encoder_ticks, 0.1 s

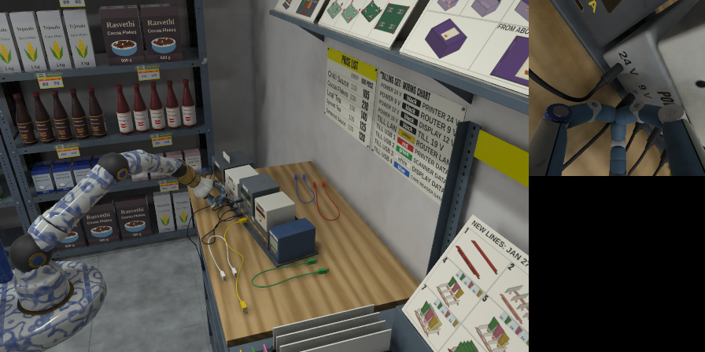R joints -19 55 17 68 -64 36 135, 740 271 880, 66 -4 -75, 32 -89 32, 0, tips 0 -9 134, 5 3 131, -7 6 134. Torso joints 477. Base. Camera 261 -1183 1790, 38 80 -46, 90 -43 -2
1829,2669,2244,2824,1325,2458,3585,0,0,-9,134,5,3,131,-7,6,134,477,0,0,2048

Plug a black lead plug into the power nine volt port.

1832,2679,2247,2807,1328,2460,3573,0,0,3,125,-7,-4,121,8,-4,120,477,0,0,2048
